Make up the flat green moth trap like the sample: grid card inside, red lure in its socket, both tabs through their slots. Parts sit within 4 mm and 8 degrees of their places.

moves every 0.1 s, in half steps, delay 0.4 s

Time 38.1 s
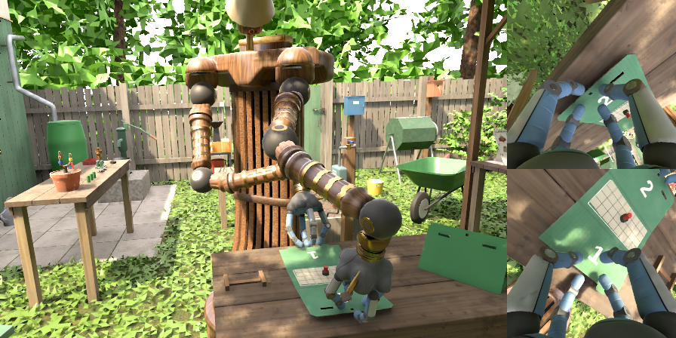C512 R547629540507585448401500486050t500465679i535500679m500535679r466500679e444586608 L560630449495592538401500486044t500532678i531500678m500469679r469500679e519535513

R500496500497500499500 L499496506503500501500
R498492501494500499500 L499490506i499499500
R499486503493500500500 L500480507
R499478503492500498500 L498470508502500499500
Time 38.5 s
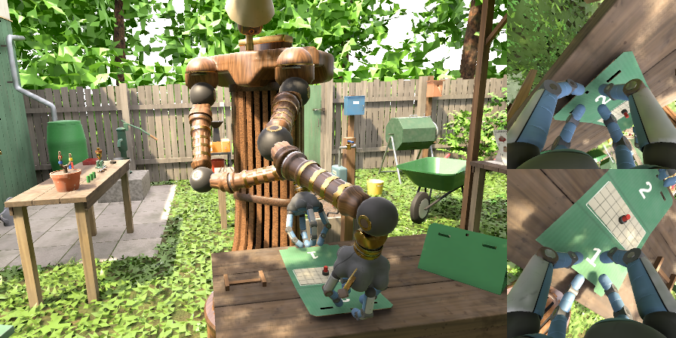C512 R547629539507585448401500486050t500465679i535500679m500535679r465500679e444586608 L559629452495592538401500486044t500532678i532500678m500469679r469500679e516536514

R501464497r502500500 L498456513i498500500
R501456490e504480476 L498442520
R504446479498500501500r503500499e508470467 L496430531i497500499
R503442470e511466465 L494426544i495500498
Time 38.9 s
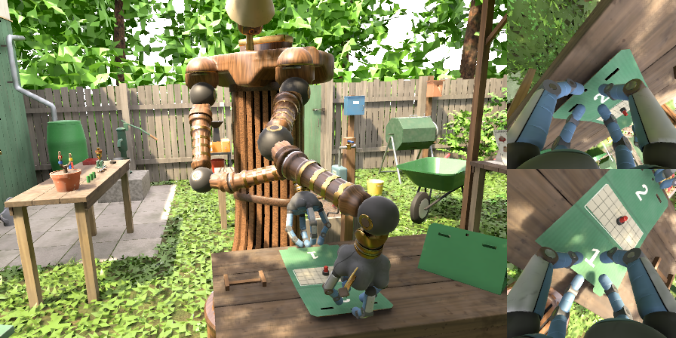C512 R547627538507583445401500486050t500465679i535500679m500535679r464500679e444586608 L559628452494592539401500486044t500532678i533500679m500469679r469500679e515535514

R504442460r506500498e514464461 L491426557e443470514
R506444449e515460460 L491430569i493500498e440454513
R507452442r506500498e516460462 L490440579e439454516
R506462438e514462466 L489454582i494501498e443450518
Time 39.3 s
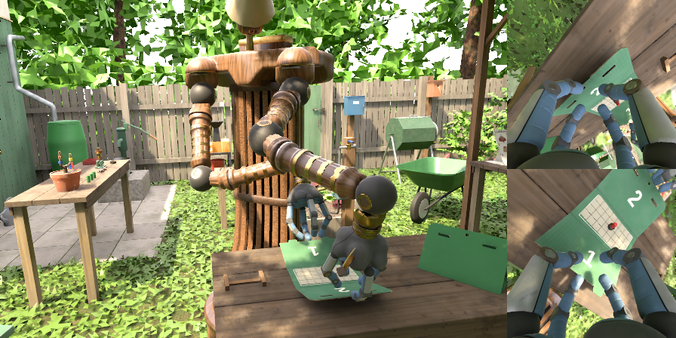C512 R548619536508582443401500486050t500465679i535500679m500535679r462500680e444583605 L559616456495592539401500486044t500532678i536500680m500469679r469500679e507531515

R507472442e514466470 L488468580e451464520
R507480446r500501501e513470476 L489478575e460486522
R504488457e511478484 L491488562i500500501e471500518
R504492472r499500501e507484489 L493494546i502500501
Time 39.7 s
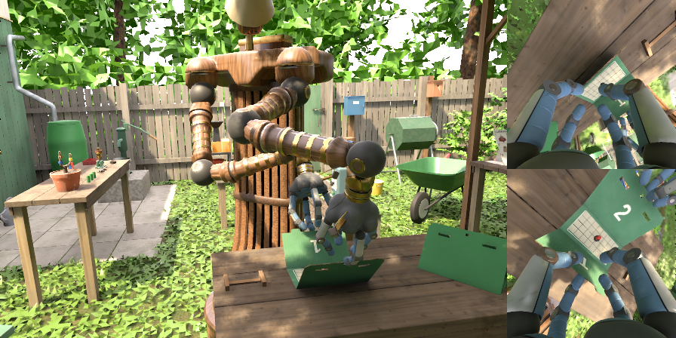C512 R549607526508582444401500486050t500465679i535500679m500535679r467500678e447575597 L557601469494592538401500486044t500532678i531500678m500469679r469500679e491522519

R502496487 L497496525i503500502
R499498498r498500501 L500498507
R498500513 L502500487i504500502
R497502525 L504504472i504500502
